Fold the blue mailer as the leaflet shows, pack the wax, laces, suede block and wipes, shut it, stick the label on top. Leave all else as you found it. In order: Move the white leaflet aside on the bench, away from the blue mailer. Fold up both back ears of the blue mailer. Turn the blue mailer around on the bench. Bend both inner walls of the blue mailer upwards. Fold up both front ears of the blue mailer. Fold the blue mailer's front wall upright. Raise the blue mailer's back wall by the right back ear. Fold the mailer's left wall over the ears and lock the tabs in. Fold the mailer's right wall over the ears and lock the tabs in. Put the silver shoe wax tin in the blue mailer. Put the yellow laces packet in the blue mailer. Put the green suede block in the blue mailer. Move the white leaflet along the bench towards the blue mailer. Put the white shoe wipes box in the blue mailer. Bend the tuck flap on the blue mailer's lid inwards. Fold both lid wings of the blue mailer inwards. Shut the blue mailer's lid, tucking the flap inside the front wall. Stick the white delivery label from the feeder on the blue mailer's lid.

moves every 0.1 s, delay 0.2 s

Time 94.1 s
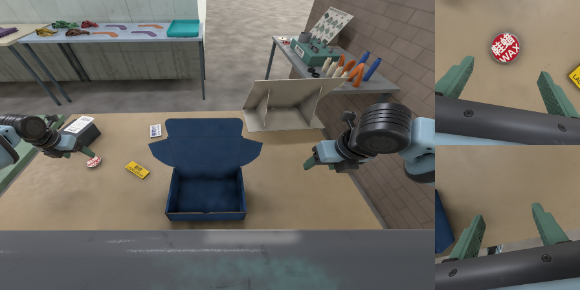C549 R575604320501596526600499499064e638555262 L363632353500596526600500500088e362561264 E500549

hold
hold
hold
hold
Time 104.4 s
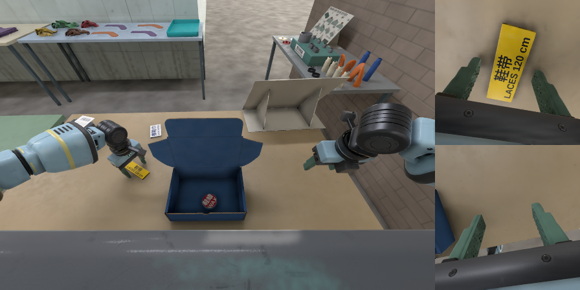C549 R575604320501597526600499499064e638555261 L413652349500600500448500415071e380570285 E500549

hold
L500500500500500500461
hold
hold
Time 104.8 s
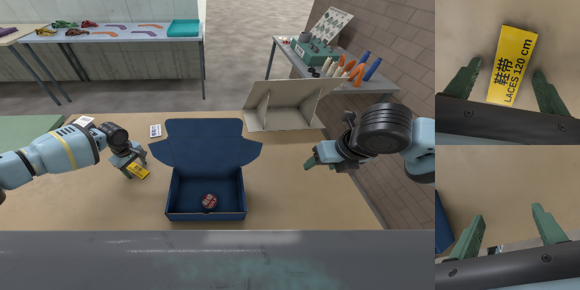C549 R575604320501596526600499499064e638555261 L413653349500600500448500415071e380571285 E500549

hold
hold
hold
hold
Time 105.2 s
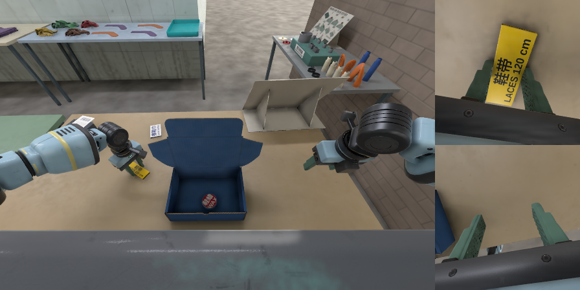C549 R575604320501597526600499499064e638555261 L413653349500600500448500415038e380571285 E500549

L500500500500500500490
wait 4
R510506508500498500500 L500487500
R522512517500495500500 L500472500
R535519526500492500500 L500455500
R544523532500490500500 L502447497500499500500
R548526536500489500500 L508447487500490500500
